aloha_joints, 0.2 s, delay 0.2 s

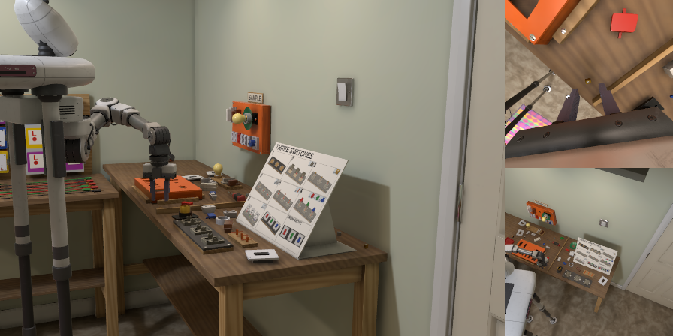R joints -46 107 89 143 79 78 -136, 506 -129 901, 0 0 -100, 66 -75 0, 37. Torso joints 611. Base. Camera -575 -1770 1348, 67 72 -17, 73 -68 1
[-0.808, 1.861, 1.548, 2.491, 1.378, 1.358, -2.382, 0.33, 0.611, 0.000, 0.000, 0.000]

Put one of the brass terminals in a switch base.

[-0.786, 1.840, 1.633, 2.497, 1.458, 1.324, -2.431, 0.17, 0.611, 0.000, 0.000, 0.000]
